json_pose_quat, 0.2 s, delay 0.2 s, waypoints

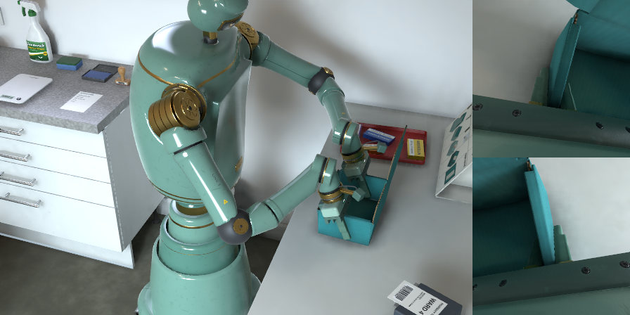R 503 -97 24, 39 -3 -92, -6 -100 1, 10. L 525 112 25, 40 -1 -92, -4 -100 0, 11. Base. Camera 666 -1429 1153, -29 78 -55, 94 33 -2
{"right": {"position": [0.503, -0.097, 0.024], "rotation": [0.011, 0.980, -0.026, 0.199], "gripper": 0.010}, "left": {"position": [0.525, 0.112, 0.025], "rotation": [0.002, 0.979, -0.019, 0.205], "gripper": 0.011}, "base": [0.000, 0.000, 0.000]}

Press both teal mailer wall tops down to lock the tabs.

{"right": {"position": [0.504, -0.100, 0.013], "rotation": [0.009, 0.979, -0.023, 0.204], "gripper": 0.009}, "left": {"position": [0.527, 0.114, 0.014], "rotation": [-0.002, 0.978, -0.017, 0.210], "gripper": 0.009}}
